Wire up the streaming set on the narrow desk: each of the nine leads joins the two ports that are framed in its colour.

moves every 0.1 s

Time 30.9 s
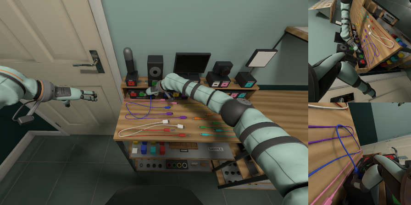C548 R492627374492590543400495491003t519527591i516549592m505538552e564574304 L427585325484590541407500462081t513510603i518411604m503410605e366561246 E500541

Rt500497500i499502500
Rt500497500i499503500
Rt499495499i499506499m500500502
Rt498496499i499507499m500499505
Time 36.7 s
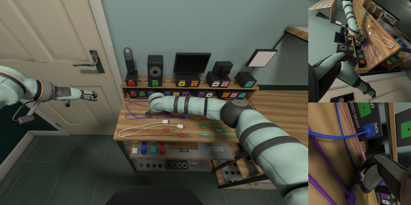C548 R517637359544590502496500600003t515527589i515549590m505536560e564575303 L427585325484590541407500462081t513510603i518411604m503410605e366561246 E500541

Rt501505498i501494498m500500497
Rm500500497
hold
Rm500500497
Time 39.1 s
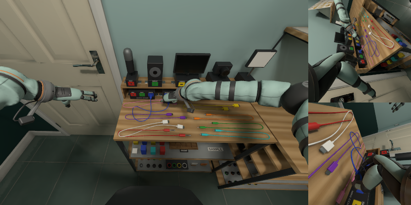C548 R517622358504590543400500510003t515527590i516549592m505538553e594553299 L426585325484590541407500462081t513510603i518411604m503410605e366561246 E500541

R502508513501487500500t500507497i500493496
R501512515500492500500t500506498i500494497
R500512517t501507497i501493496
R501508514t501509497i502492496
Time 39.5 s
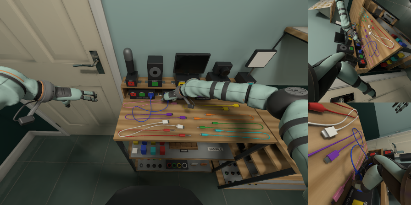C548 R517627365500590543400499500003t515527590i515549592m505538553e590559300 L426585325484590541407500462081t513510603i518411604m503410605e366561246 E500541

R501503509t501510496i502491495
Rt500509496i501492496
R500499500t500505498i500495498
Rt500504498
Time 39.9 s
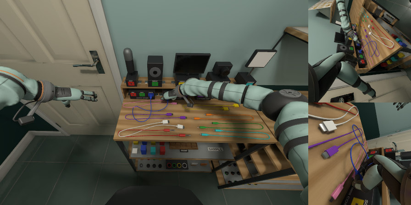C548 R517628367500590544400500500003t515527591i515549592m505538553e588562301 L426585325484590541407500462081t513510603i518411604m503410605e366561246 E500541

hold
hold
R501498501497500501500t501506498i501495497
R500497504495500502500
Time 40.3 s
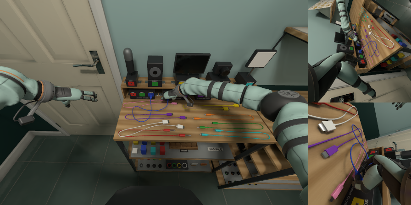C548 R517628368499591541400499500003t515527591i515549592m505538553e588562301 L426585325484590541407500462081t513510603i518411604m503410605e366561246 E500541

R499496506495500501500
R500497506497500501500
R500498504t500506497i501494497
R501498503
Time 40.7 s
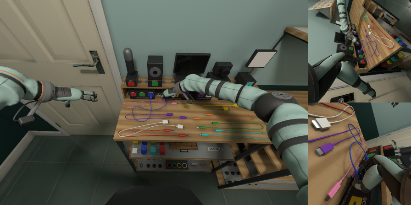C548 R517627370498593537400498500003t515527591i515549592m505538553e585564302 L427585325484590541407500462081t513510603i518411604m503410605e366561246 E500541

R501498502
R501498502
hold
hold
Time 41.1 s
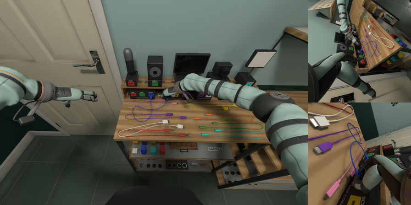C548 R517627371498593537400497500003t515527591i515549592m505538553e584565302 L426585325484590541407500462081t513510603i518411604m503410605e366561246 E500541

R501499500t500508497i501493496
Rt501509496i502491495
Rt500510495i502490494
Rt500511495i502489494
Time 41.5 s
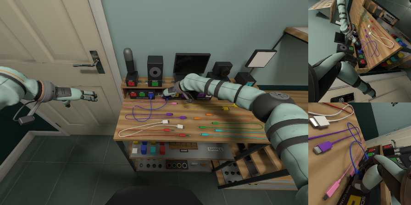C548 R517627372498593537400497500003t516527591i515549592m505538553e584565302 L426585325484590541407500462081t513510603i518411604m503410605e366561246 E500541

Rt500513494i502488493
hold
hold
hold
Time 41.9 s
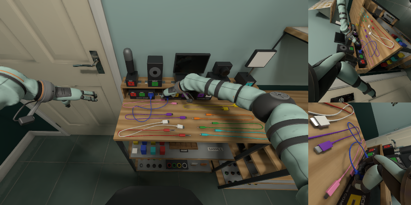C548 R517627372498593538400497501003t515527591i518548592m505538553e583565302 L426585325484590541407500462081t513510603i518411604m503410605e366561246 E500541

hold
hold
hold
hold
Rt502515492i500486491
